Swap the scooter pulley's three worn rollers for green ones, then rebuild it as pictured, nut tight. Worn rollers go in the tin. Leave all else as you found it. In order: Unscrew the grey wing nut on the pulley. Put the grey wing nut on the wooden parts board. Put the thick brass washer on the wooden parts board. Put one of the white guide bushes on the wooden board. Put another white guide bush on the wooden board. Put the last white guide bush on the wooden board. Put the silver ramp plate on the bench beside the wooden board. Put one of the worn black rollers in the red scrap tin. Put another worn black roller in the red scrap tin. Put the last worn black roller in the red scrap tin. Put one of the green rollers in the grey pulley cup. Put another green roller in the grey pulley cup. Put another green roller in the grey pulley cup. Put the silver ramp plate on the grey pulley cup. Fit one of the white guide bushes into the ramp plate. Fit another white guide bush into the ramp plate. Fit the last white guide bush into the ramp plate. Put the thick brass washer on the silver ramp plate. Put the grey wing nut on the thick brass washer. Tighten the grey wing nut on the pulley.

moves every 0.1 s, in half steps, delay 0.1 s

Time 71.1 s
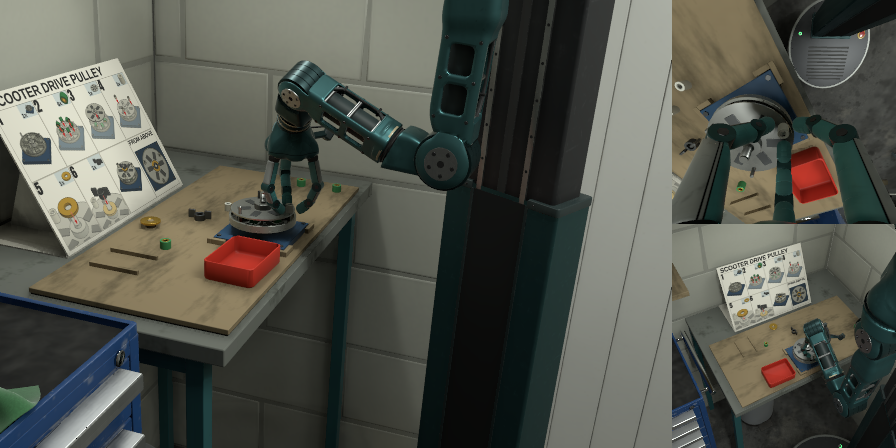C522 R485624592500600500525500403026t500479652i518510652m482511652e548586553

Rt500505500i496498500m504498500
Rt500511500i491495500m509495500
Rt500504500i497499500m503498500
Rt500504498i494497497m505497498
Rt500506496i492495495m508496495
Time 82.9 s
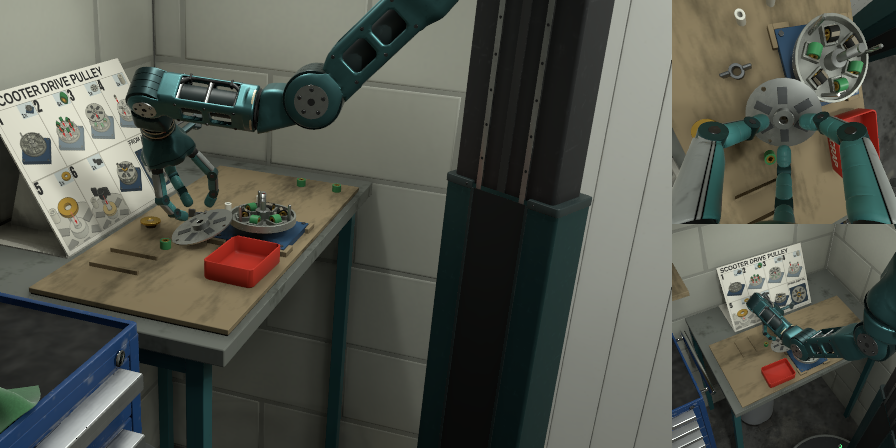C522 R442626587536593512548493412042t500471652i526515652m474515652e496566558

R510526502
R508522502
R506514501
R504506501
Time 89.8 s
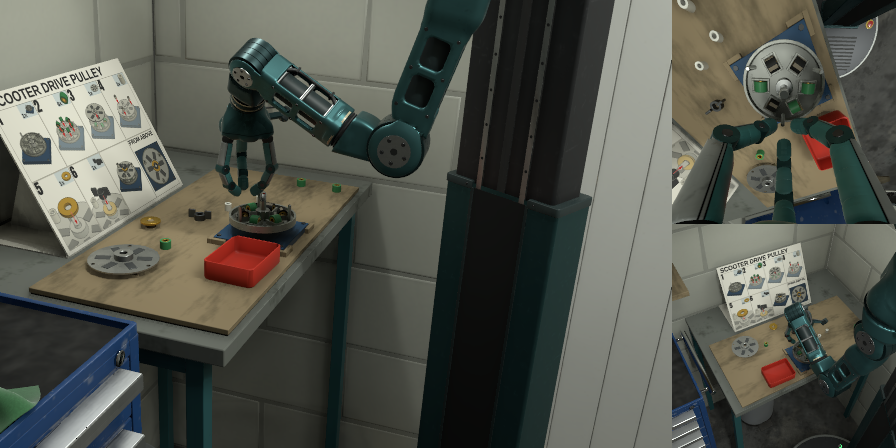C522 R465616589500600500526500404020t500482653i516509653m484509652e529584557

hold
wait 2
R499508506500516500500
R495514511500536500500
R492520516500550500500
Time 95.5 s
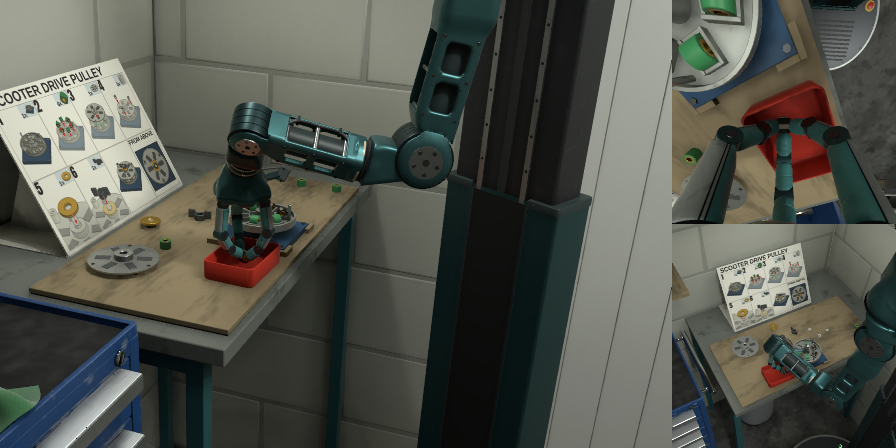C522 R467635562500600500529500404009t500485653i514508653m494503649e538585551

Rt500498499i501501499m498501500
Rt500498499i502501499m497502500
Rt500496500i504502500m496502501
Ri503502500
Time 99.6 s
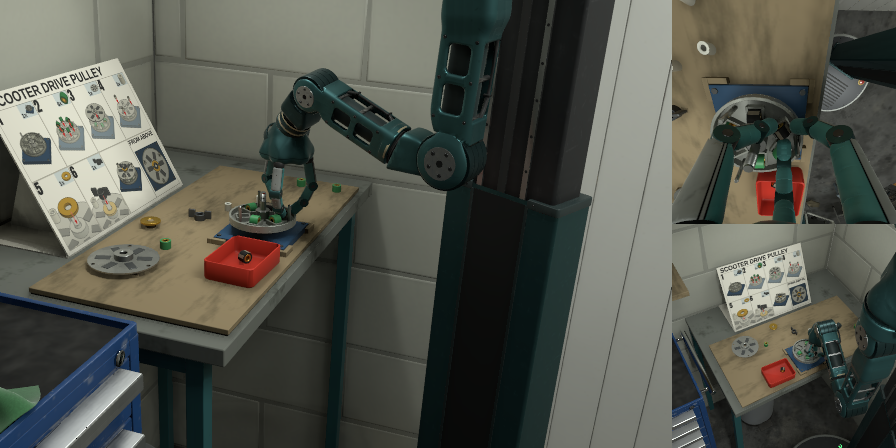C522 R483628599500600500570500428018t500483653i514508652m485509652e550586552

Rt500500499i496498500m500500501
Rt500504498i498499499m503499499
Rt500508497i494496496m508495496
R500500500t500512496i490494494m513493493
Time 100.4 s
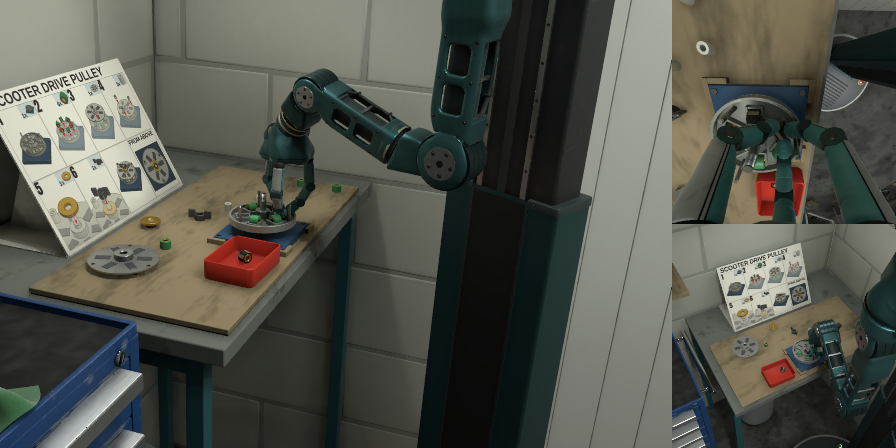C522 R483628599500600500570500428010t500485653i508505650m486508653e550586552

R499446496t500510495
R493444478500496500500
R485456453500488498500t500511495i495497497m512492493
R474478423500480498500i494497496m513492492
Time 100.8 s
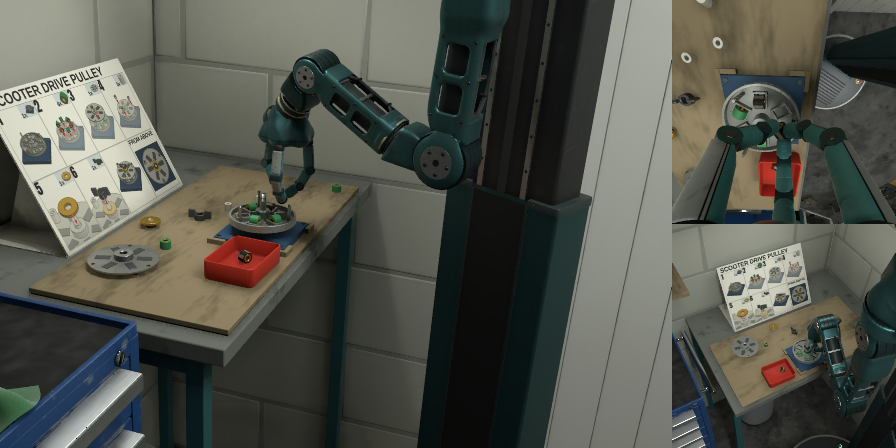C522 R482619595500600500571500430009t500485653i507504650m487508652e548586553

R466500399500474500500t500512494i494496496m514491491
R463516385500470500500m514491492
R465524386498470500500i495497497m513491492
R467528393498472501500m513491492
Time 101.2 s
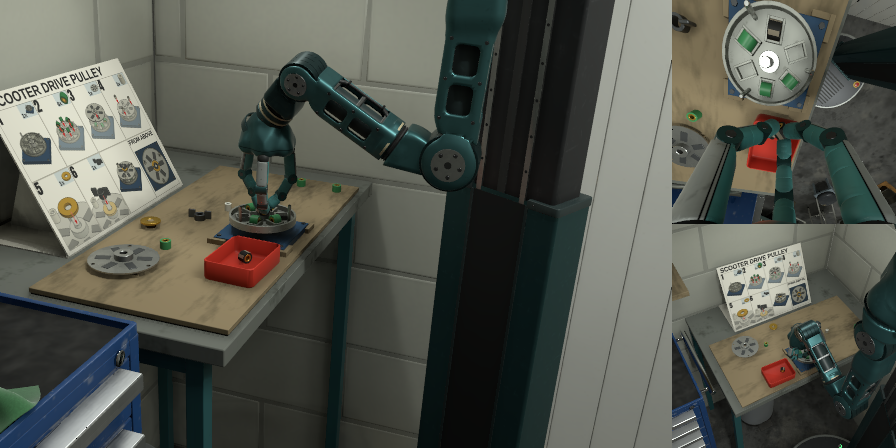C522 R475619573500600501584500445009t500485653i507504649m487508652e550586552

R471528404498476501500m513491492
R477524426498482500500m513491492
R483518452498488500500i495497498m513491492
R491510477498494501500m513490492
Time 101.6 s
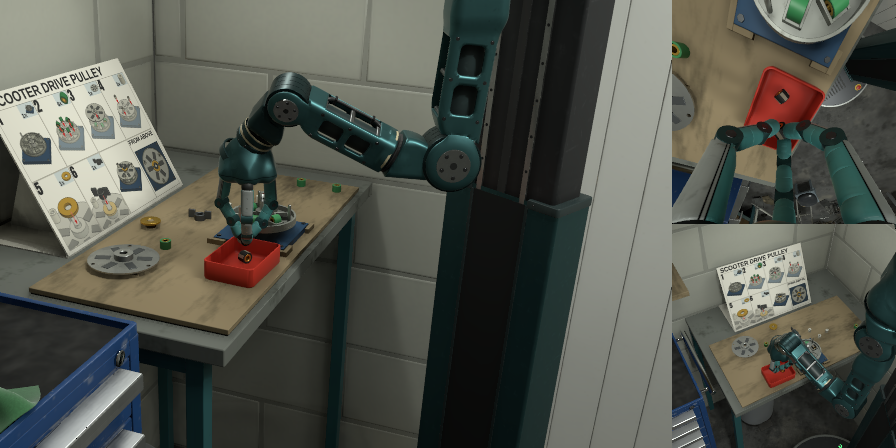C522 R470624555501600501591500459009t500485653i507504649m487508652e549586552

R498502493m513490492
Rm513490492
Rm513490492
Rm513490491
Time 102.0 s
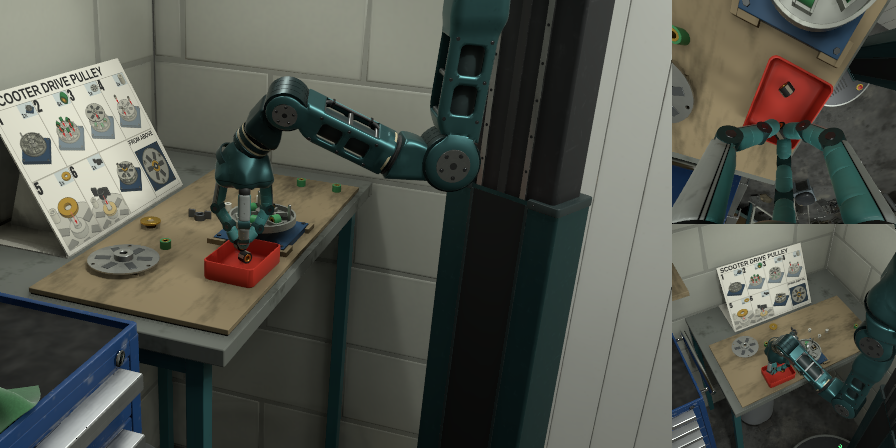C522 R469625553500600500592500461009t500485653i507504650m487508652e548586552

Rm513490491
Rm513490491
Rt499512494m513489492
Rt499512494m513489492
Rt499512494i496498498m512489492
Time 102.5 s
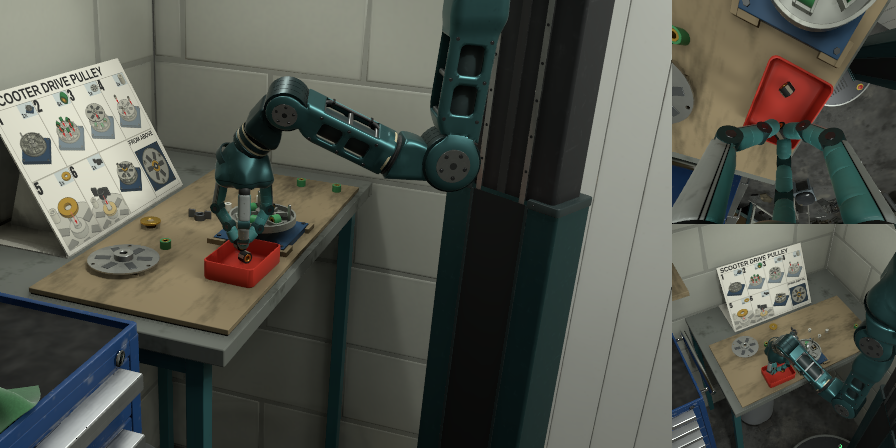C522 R469625553500600500592500461009t500485653i507504650m487508652e548586552

Rt499512494m513489491
R500506500t499512494m513489491
R500514502t499512494m513489491
R500524502t499512494m512489492
R500530500t499512494m512489492
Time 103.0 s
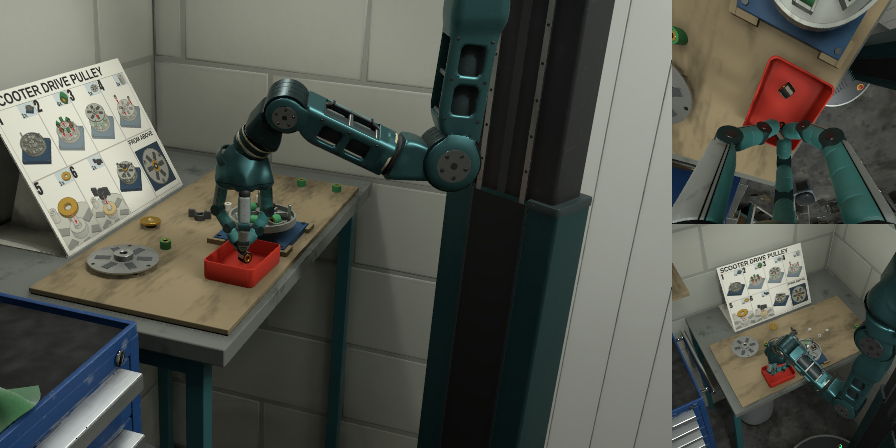C522 R469626553500600500592500461009t500485653i507504650m487508652e549586552

R500532500t499512494m512489492
R502530500t499512494i497498498m513488491
R502522500t499512494m513488491
R500516500t499512494m512488491
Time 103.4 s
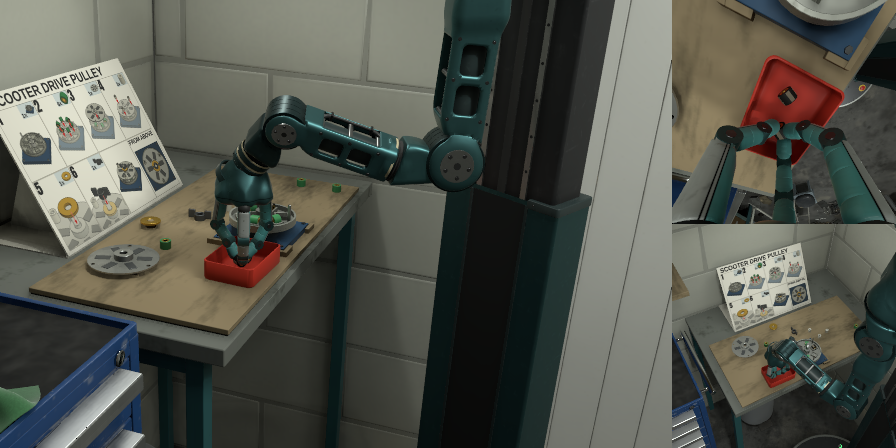C522 R469633554500600500592500461009t500485653i507504650m487508652e550586552

Rt499512494m512488492
R500502500t499512494m512488492
Rt499512494i497499499m512488492
Rt499512494m512488491
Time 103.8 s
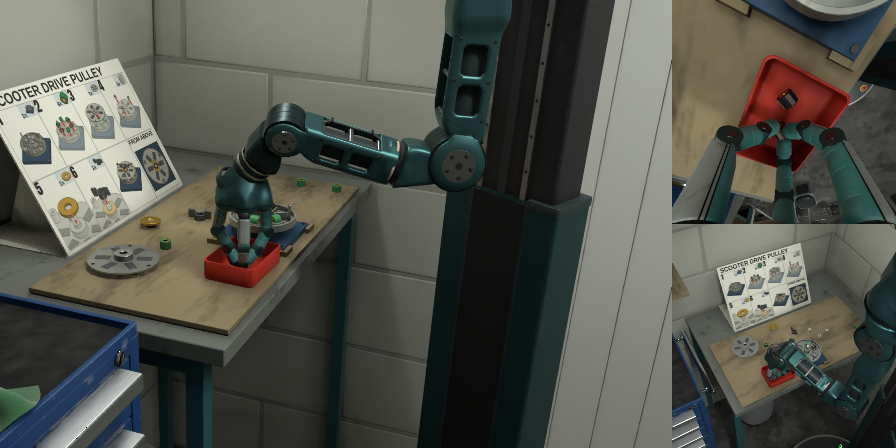C522 R469635554500600500592500461009t500485653i507504650m487508652e550586552

R500500500t499509496i498499500m509491494
Rt500503498i499500499m503497498
Rt500499500i500500499m499500500
Rt500499500i501501500
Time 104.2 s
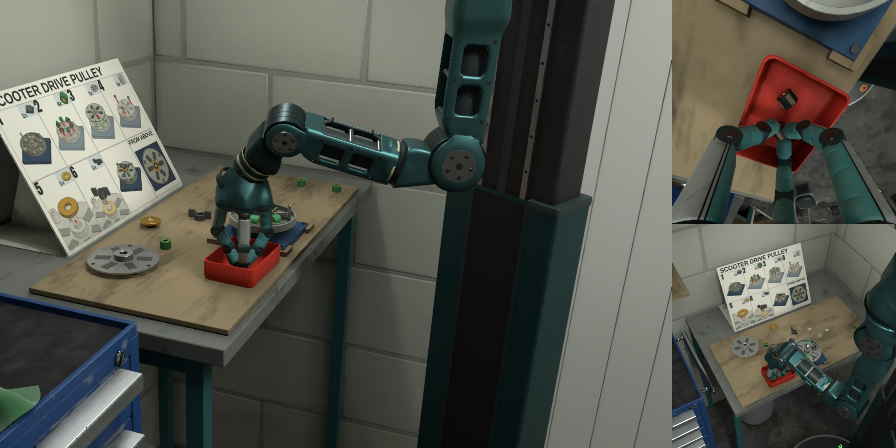C522 R469635554500600500592500461010t500484653i507504650m486508652e550586552

Rt500498500i502501500m499501500
Rt500498500i503502501m498501500
Rt500497499i504502500m497502499
hold
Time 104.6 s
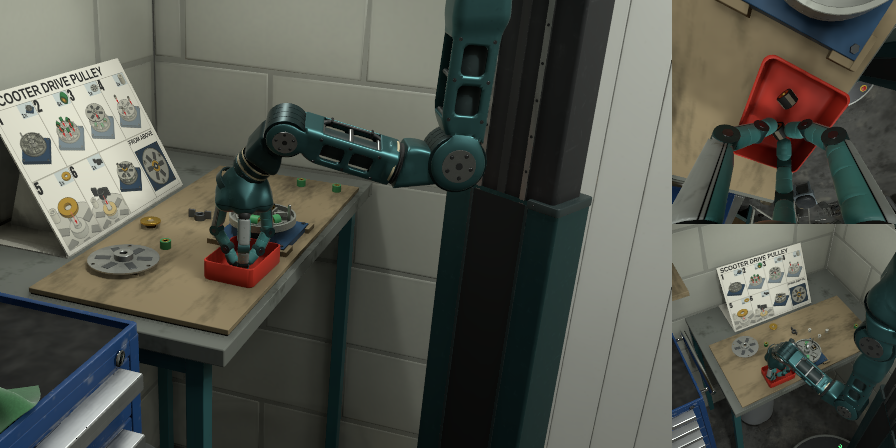C522 R469635554500600500592500461015t500481653i509505650m484509652e550586552

Ri505503501m499500500
Ri505503502
Ri505503502m500500501
hold
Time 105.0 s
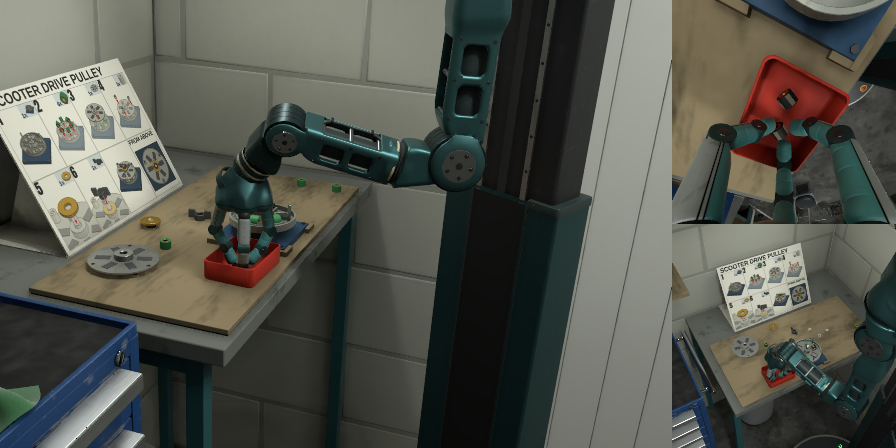C522 R469635554500600500592500461021t500480652i514508651m483510652e550586552

Ri502501501
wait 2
R500476500
R501452504t500502500i499499500m502499500
R503446528500508500500t500502499i497498498m504498498
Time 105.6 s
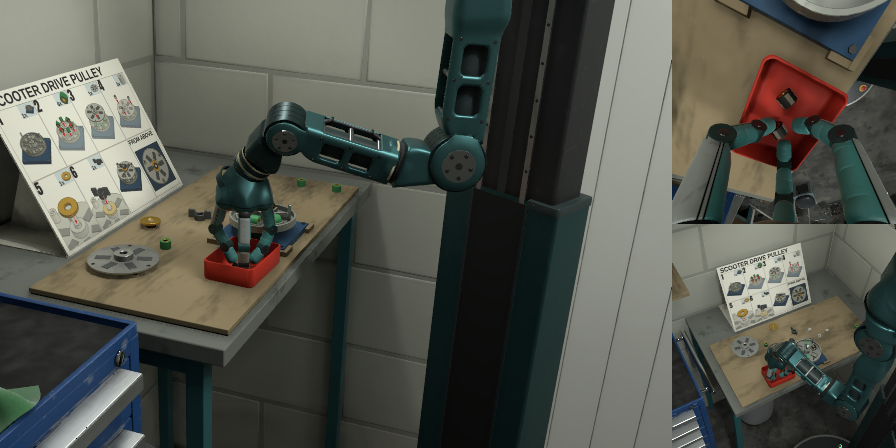C522 R469633554500600500592500461024t500480652i517510652m482510653e550586552

R507450553500520500500t500501500i499500500m501499500
R511454579500540500500t500502499i497498499m504498498
R511458594500558498500t500505498i493496497m507496497
R511466594500566498500t500500501i501500501m499500501
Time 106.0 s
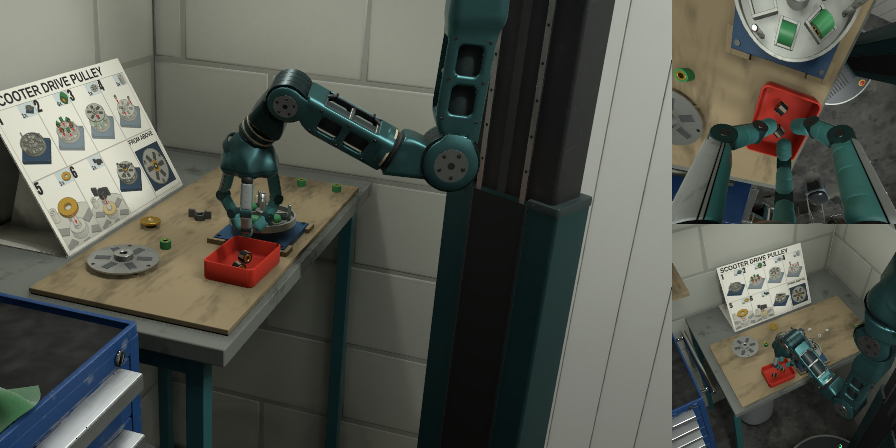C522 R470622564499600500585501447019t500481652i515509652m485509652e548586552

R510474589500566498500t500500501i499500500m501499500
R511480585502568499500t500497502i505503502m496503502
R510484581502568499500
R509490577502568499500
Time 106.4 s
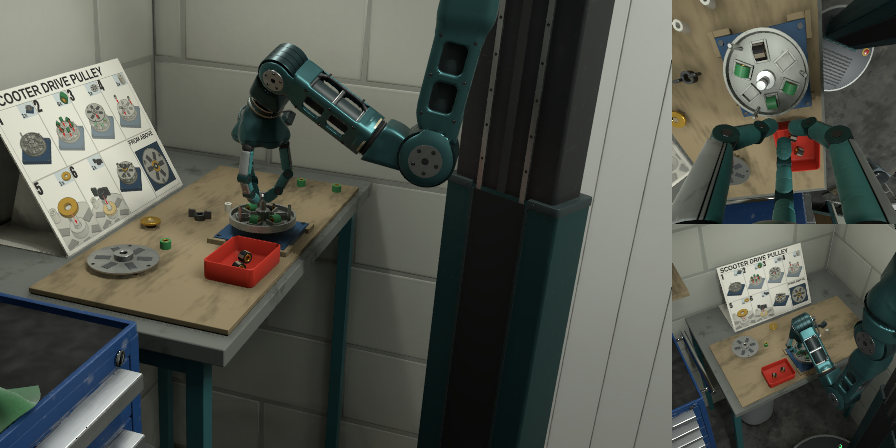C522 R473616584500600499549499413016t500482652i513508651m487508651e540586555

R510496573502568499500
R509506568502568499500
R507516562500564500500
R505526545500550500500
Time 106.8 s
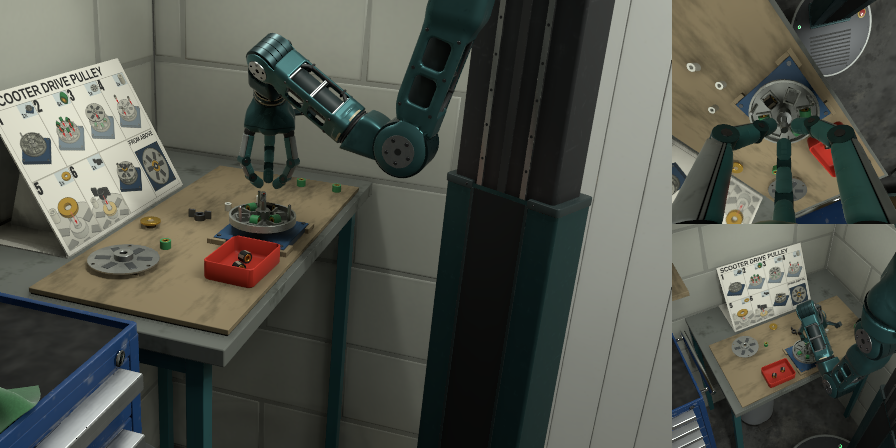C522 R475615600500600500500500400020t500481653i516509652m485509652e531584560

R504532524502534499500
R502522509502518499500
hold
hold
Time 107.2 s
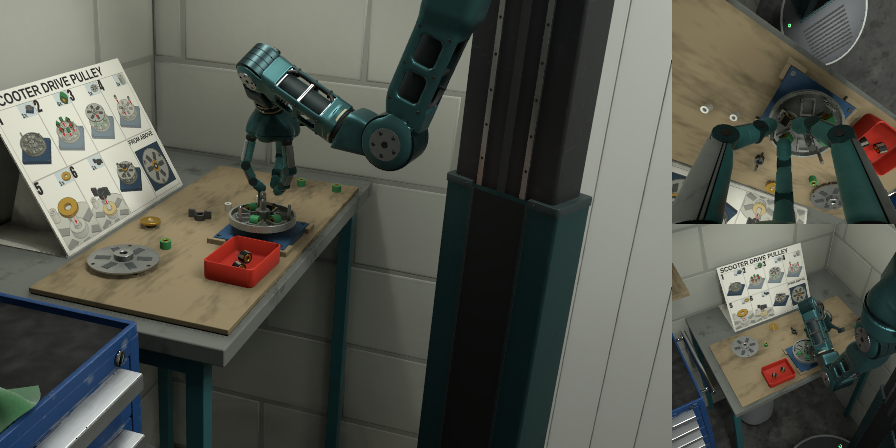C522 R476621606500600500472500404020t500481653i516509652m485509652e528583563

hold
hold
hold
hold
R500512500
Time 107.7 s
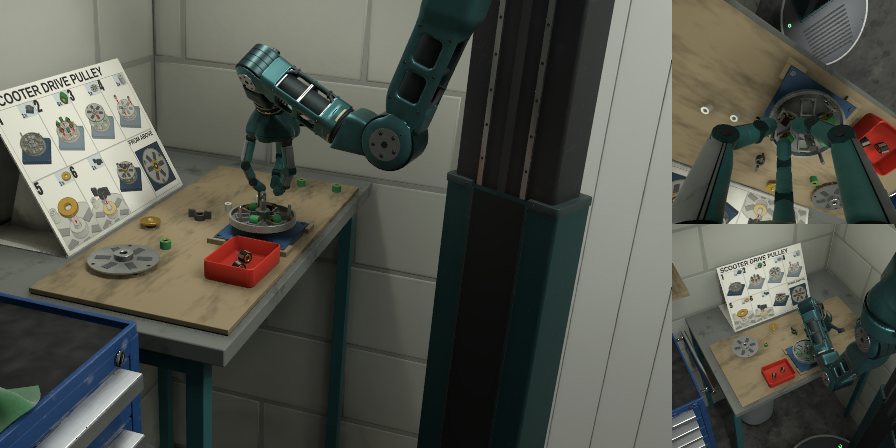C522 R476621606500600500472500404020t500481653i516509652m485509652e528583563

R500526500500502500500
R500530500
R500526500
R500520500
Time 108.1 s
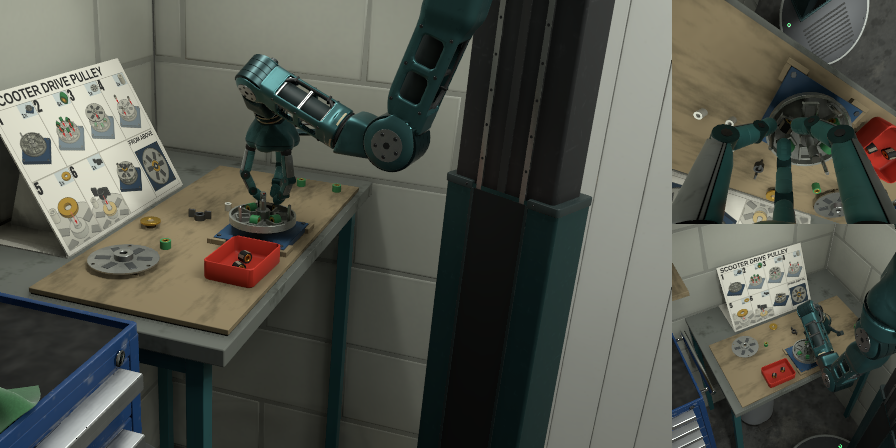C522 R476626606500600500471500404020t500481653i516509652m485509652e529583562

R500514500
hold
R498504500
hold
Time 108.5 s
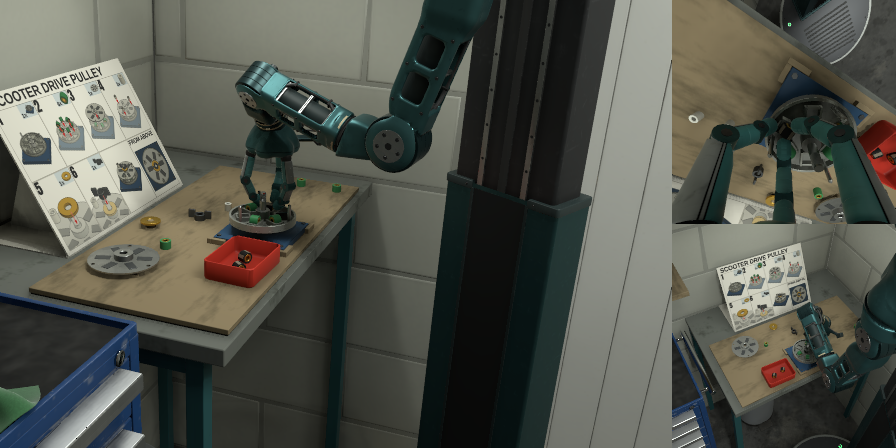C522 R476628606500600500471500404020t500482652i516509652m485509652e529583562

Rt500504500i497498500m504498500
hold
Rt500504500i496498500m504498500
Rt500504500i501500500m499500500
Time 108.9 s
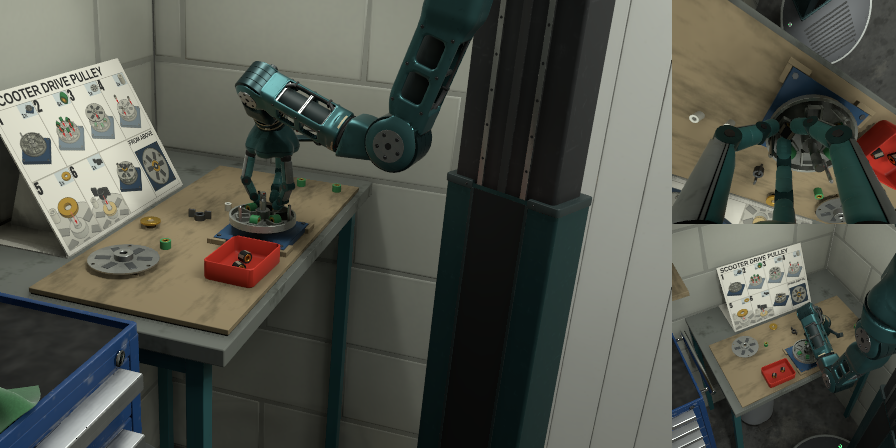C522 R476628606500600501471501404015t500485652i515509653m486508653e529583562

Rt500499500i499499499m501499499
Rt500502498i494497497m506497497
Rt500506497i490494495m511494495
Rt500509495i486492493m515492492
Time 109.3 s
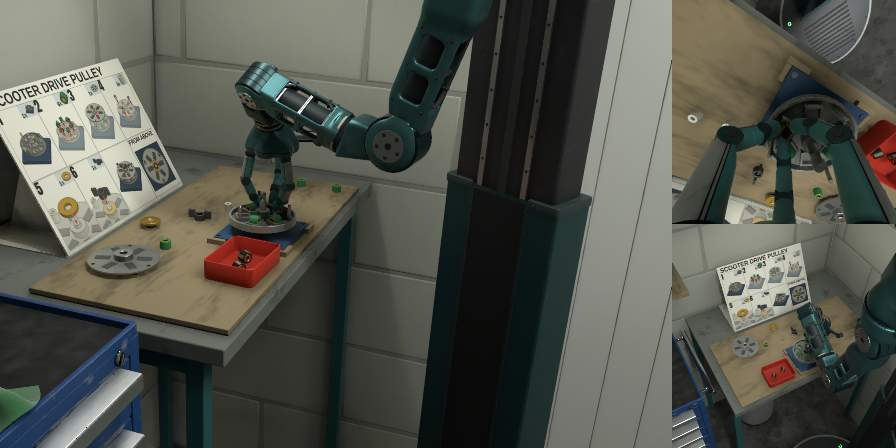C522 R476628606500600500471500404013t500487651i515508652m486508652e529583562

Rt500507497
hold
Rt500502499m515492492
Ri487493493
Ri487493493
Ri487493493
Ri487493493
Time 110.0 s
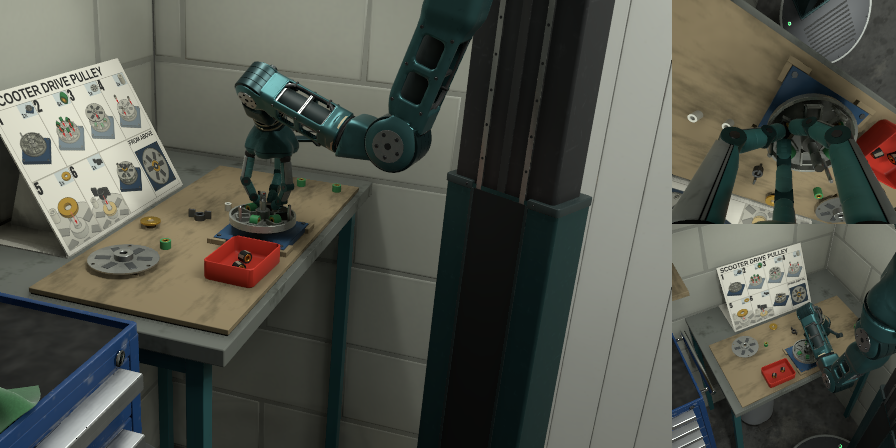C522 R475628606500600500471500404009t500493649i514508651m487508652e529583562

R502486500i487493493m515492492
R502460500i486493493m515492492
R499436496500494500500i486493493m514493492
R498426485500486500500i486493493m514493492
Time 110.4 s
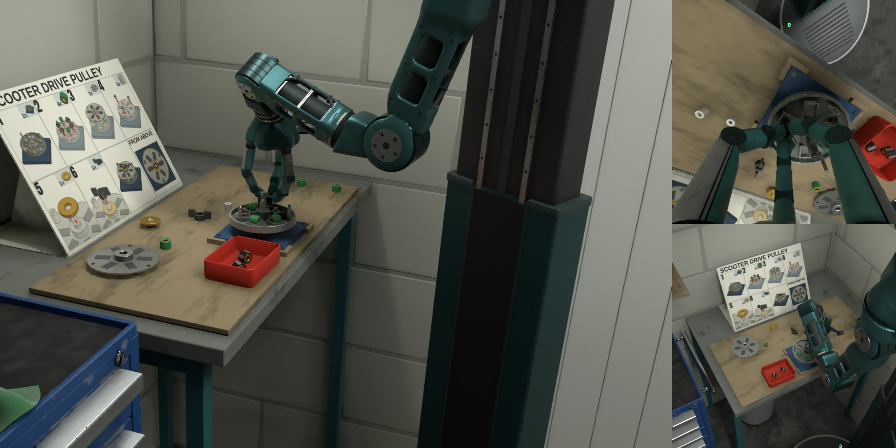C522 R476623606500600500472500404008t500493649i514508652m487507652e529583562

R498434468500470500500t500501500i486493493m514493492
R496456450500452500500i486493493m514493492
R495478437500442500500i486493493m515493492
R494494433498438500500i486493493m515493492
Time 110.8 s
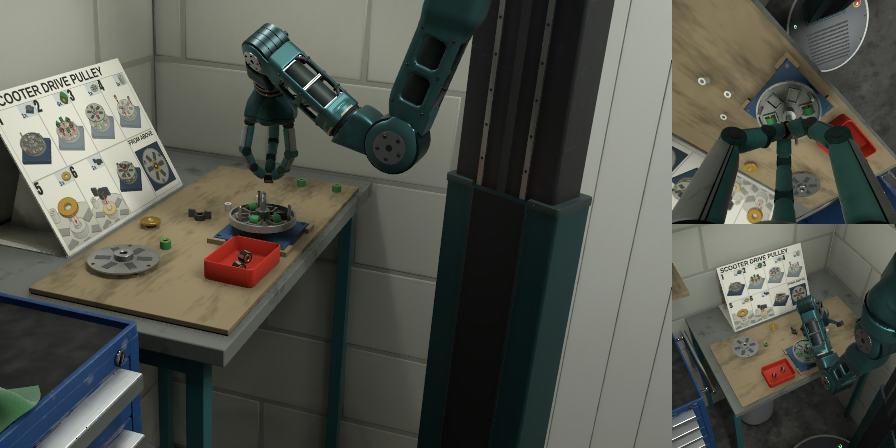C522 R475610598500600501499501400008t500493649i514508652m487507652e529583560

R496506435498436500500i486494493m515493492
R496514435500436500500i486494492m515493492
R494520434500438500500i486494492m515493492
R494524434498438500500i486494492m515493492
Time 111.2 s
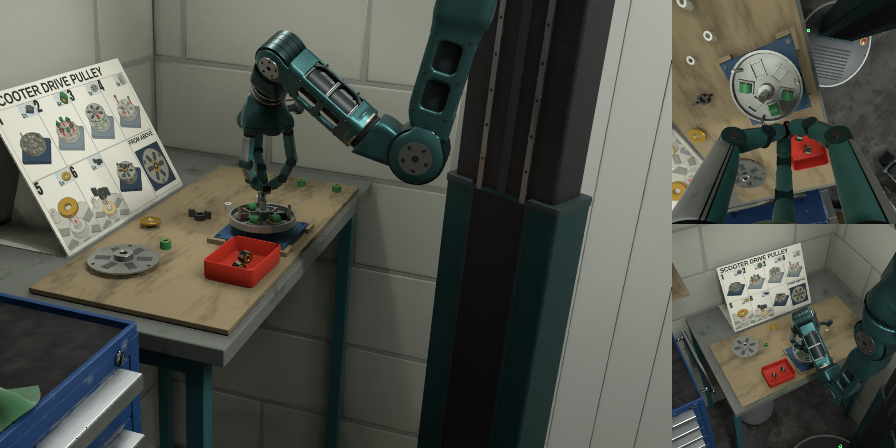C522 R474612584500600501545501411008t500493649i514508652m487507652e537585555

R494528434498438501500i486494493m515493492
R494530433498436501500i486494493m515494492
R494532434500436502500i486494493m515494492
R496534435500438502500i486494493m515494492
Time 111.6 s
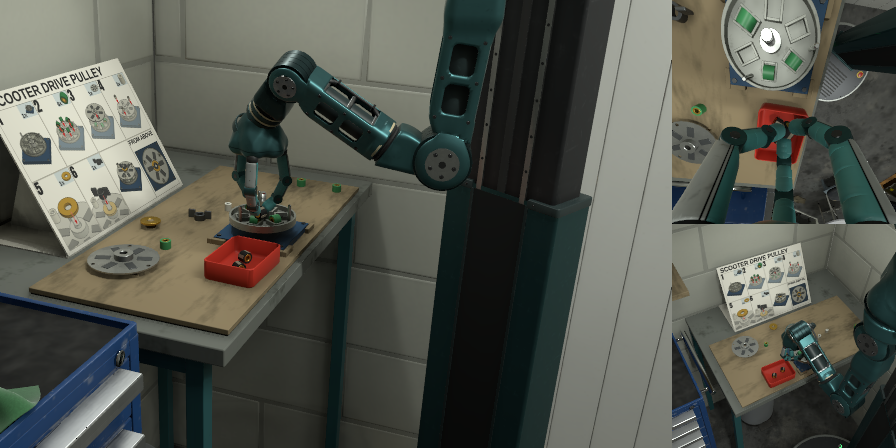C522 R473618569500600501581500441008t500493649i514508652m487507652e546586553

R496534441498446500500i486494493m515494492
R497528456498458500500i486494493m515494492
R497518472498474501500i485494493m515494492
R499506489498488501500i485494492m515494491
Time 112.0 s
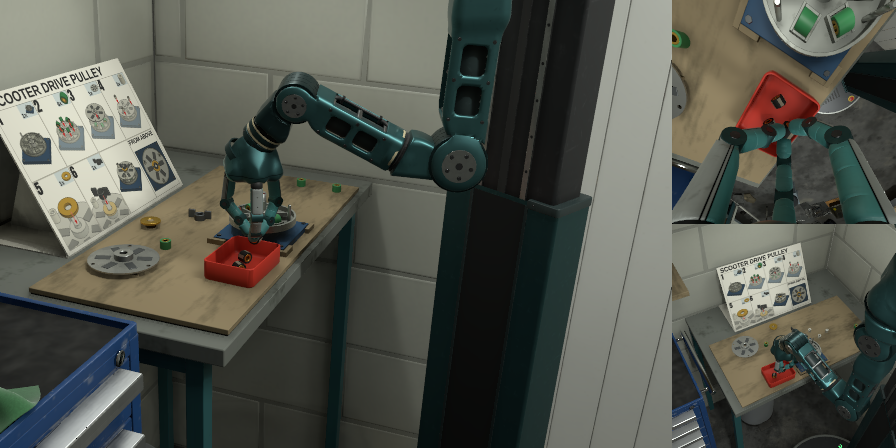C522 R472625558500600501597500475008t500493649i514508652m487507652e552586552

R500502498i485494492m515494492
Ri485494492m515494492
Ri485494492m515494492
Ri485494492m515494492
Ri485494492m515494492
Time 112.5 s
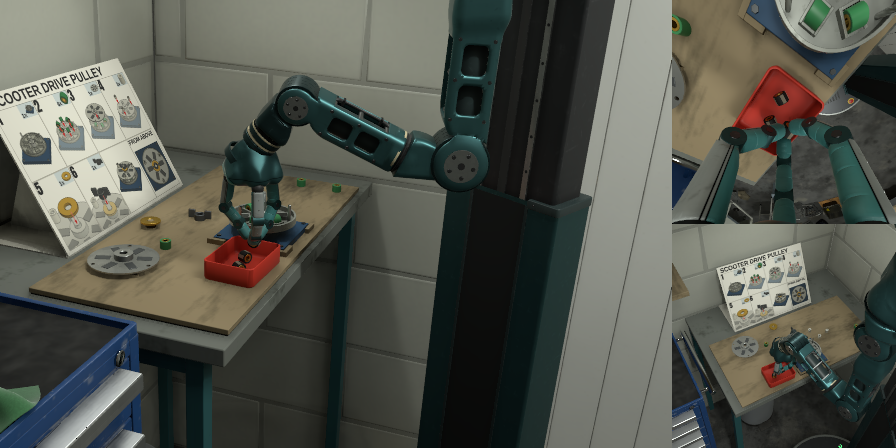C522 R472625557500600500597500477008t500493649i514508652m488507652e552586552

Ri485494492m515494492
Ri485494492m515495492
Ri485494492m515495492
Ri485494492m515495492
R499502498500510500500i485494492m515495492
R498508493500530500500t500501500i485494492m516495492
R498520491500532500500i485494492m516495492
R497534495i485494492m516495492
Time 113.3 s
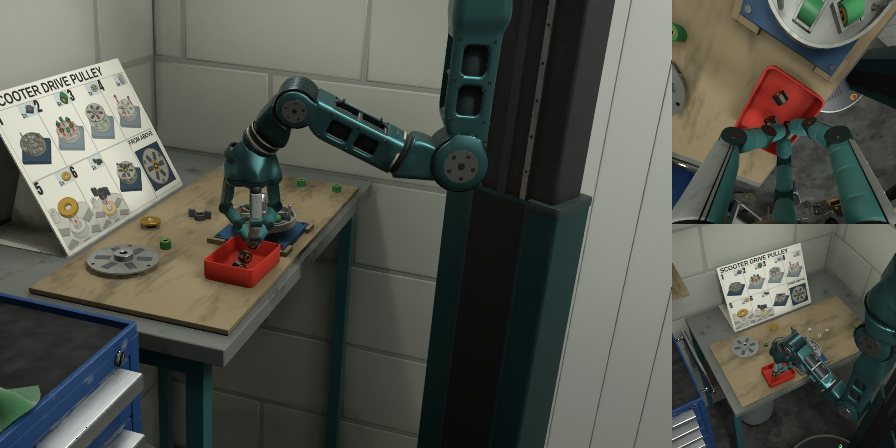C522 R472626557500600500595500468008t500493649i514508652m488507652e552586552

R499538498500504500500i485494492m516495492
R500534500i484494492m516495492
R502522500i484494492m516495492
Ri484494492m516495492
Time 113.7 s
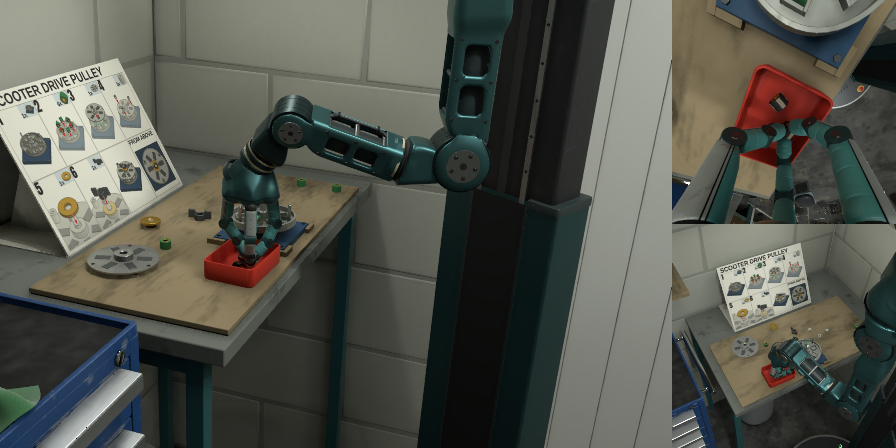C522 R471633556500600500592500461008t500493650i514508652m487507652e553586552

R500502500i484494492m516495492
Ri484495492m516495492
Ri484495492m516495492
Rt500500499i492497496m508498496
Rt500499500i499500500m501500500
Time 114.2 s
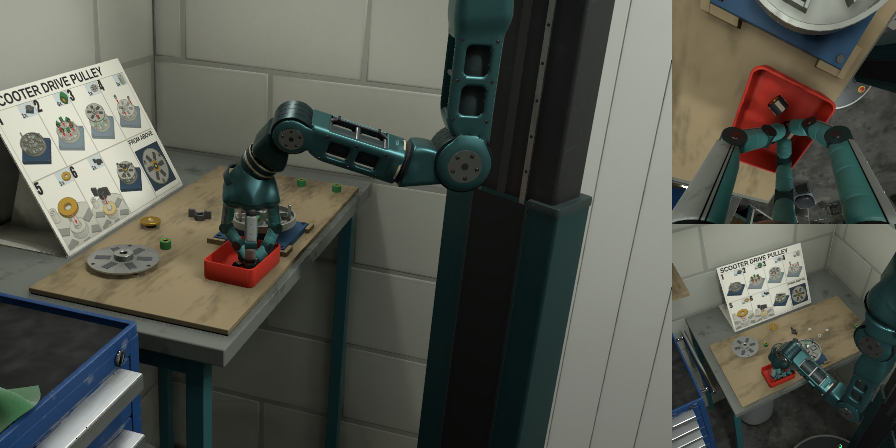C522 R471635556500600500592500461008t500493650i514508652m487507652e553586552

Ri501500500m499500500
Rt500498501i501501500m499501500
Rt500497500i501501499m499501499
Rt500497500i502501499m498501499
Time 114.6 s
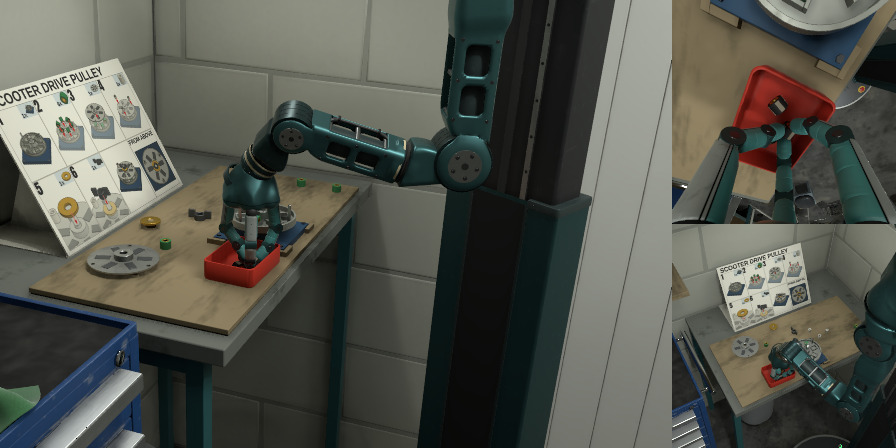C522 R471635556500600500592500461012t500492650i515509652m486508653e553586552

Rt500497500i503502500m497502500
hold
Rt500494501i501500500m499501500
Rt500493502i499500500
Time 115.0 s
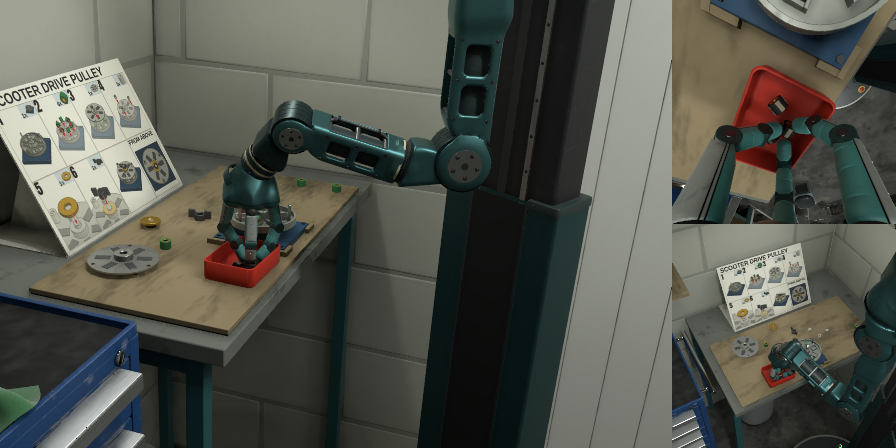C522 R471635556500600500592500461018t500488650i518510652m483510652e553586552

Rt500494502
hold
Rt500498501i500500501
hold
hold
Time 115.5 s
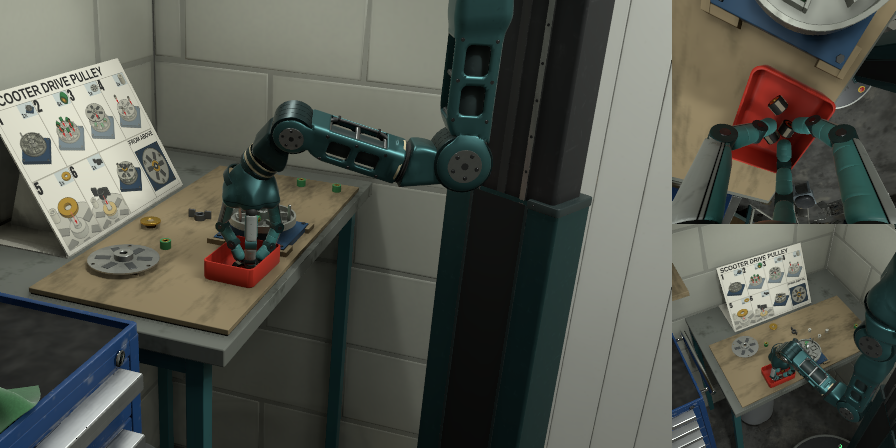C522 R471635556500600500592500461023t500481652i518510652m483510652e553586552

R500478500
R501454502502500500500t500497500i502501499m497502500
R506440516505504503500t500495500i503502499m496502500
R514434534509510506500t500496500i503502500
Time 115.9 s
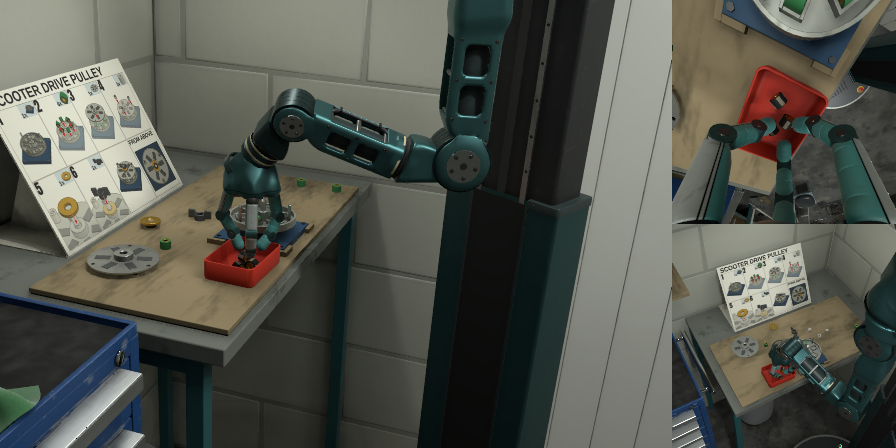C522 R472628557499600501592501460026t500479652i518511652m482511652e553586552

R527444565515516512500
R537460592522522518500
R543476606526526519500
R545488608528528521500
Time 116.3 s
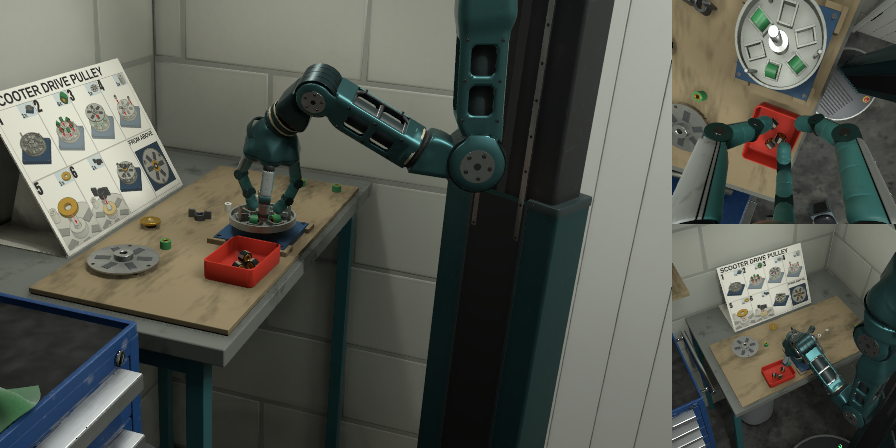C522 R477617573489598514585517449031t500476652i521512652m479512652e559586552

R545500608530528522500
R542506610530528522500
R542512610530528522500
R542516610530528522500
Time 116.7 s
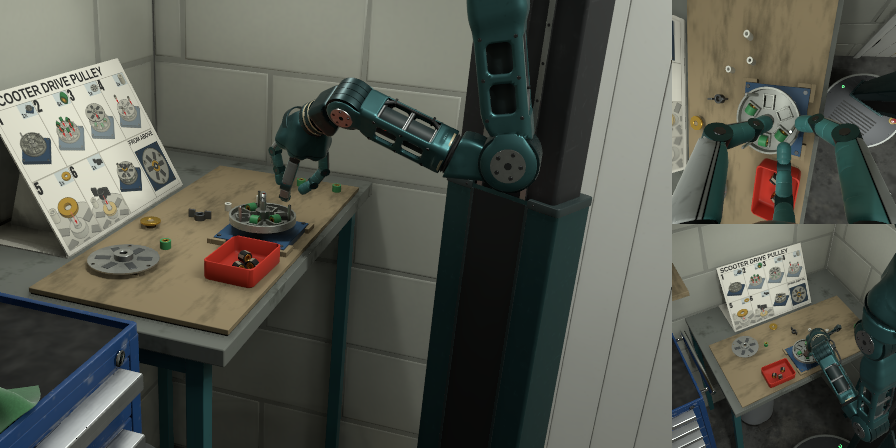C522 R486617597479591536568540439032t500476652i521512652m479512652e571583546

R542520610530528522500
R541520607528528521500
R538522596526524519500
R532522585522522518500
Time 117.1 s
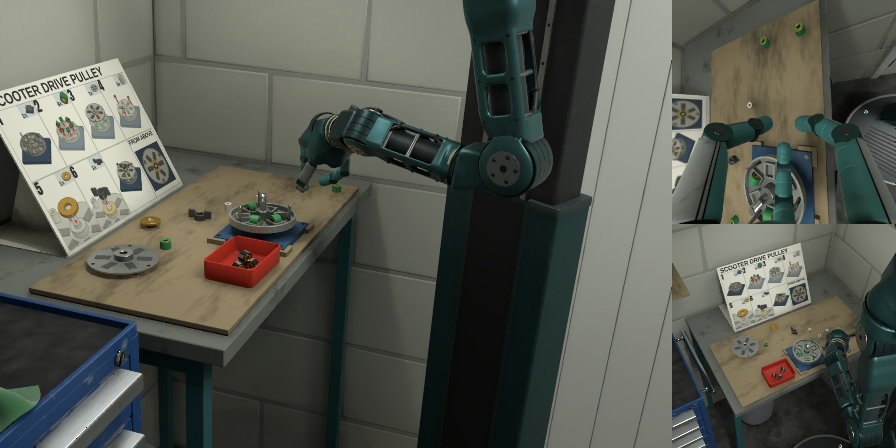C522 R495620621475578558547562437032t500476652i521512652m479512652e571582538

R526522575519518515500
R524520568517518513500
R525520564517518513500
R525522566517516513500
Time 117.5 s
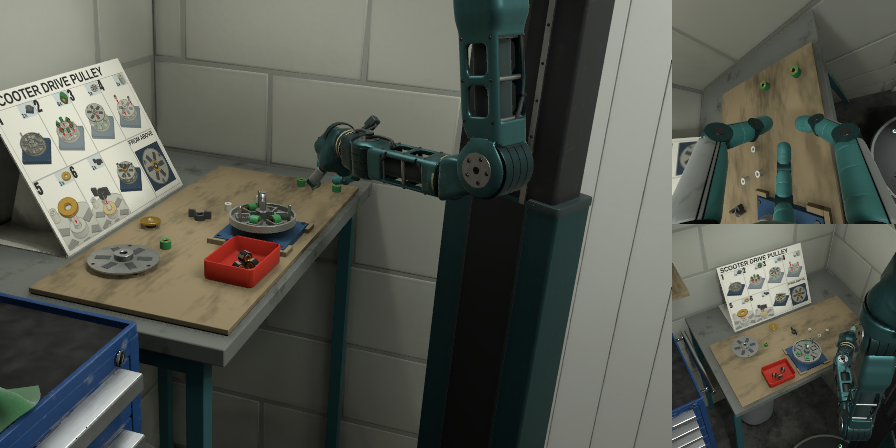C522 R502624637477566571530575441032t500476652i521512652m479512652e564584537

R527526573519518515500
R526530575519520515500
R520528561515514512500
R512524540510510509500
